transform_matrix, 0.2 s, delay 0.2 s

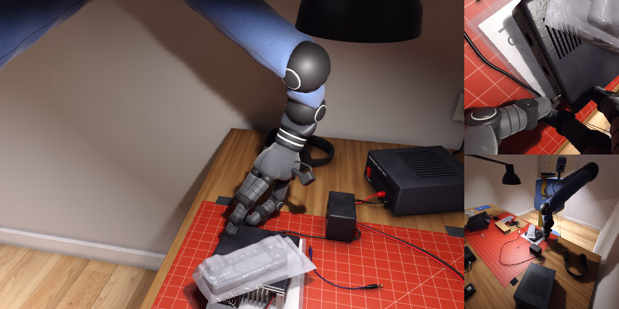R 384 -726 32, -32 32 -89, -70 56 45, 18, tips 0 0 169, 15 73 183, -15 7 174. Camera -259 -826 571, 84 19 -50, 22 -98 0
matrix: -0.641 -0.697 -0.320 0.384 -0.766 0.557 0.321 -0.726 -0.046 0.451 -0.891 0.032; gripper: 0.018; thumb: 0.000 0.000 0.169; index: 0.015 0.073 0.183; middle: -0.015 0.007 0.174

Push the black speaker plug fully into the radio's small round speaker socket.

matrix: -0.687 -0.694 -0.217 0.383 -0.691 0.531 0.489 -0.728 -0.224 0.486 -0.845 0.029; gripper: 0.003; thumb: 0.000 0.024 0.151; index: 0.015 0.058 0.186; middle: -0.015 -0.011 0.166
